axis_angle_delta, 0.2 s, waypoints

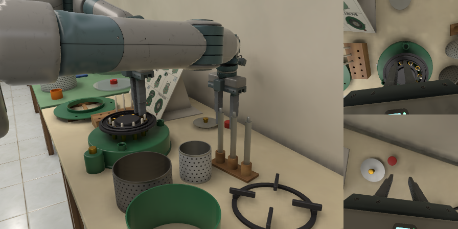R 776 -43 846, 0 0 -100, 0 -100 0, 54. L 529 102 915, 0 1 -100, 0 -100 -1, 19. Base. Camera 58 -743 1274, 54 76 -37, 81 -59 -5

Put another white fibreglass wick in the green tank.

right position: 0.0 0.0 0.0; rotation: 0.28 -0.96 0.02 0.1
left position: 0.0 0.0 0.5; rotation: 0.96 0.07 -0.25 0.1
base: 0.0 0.0 0.0
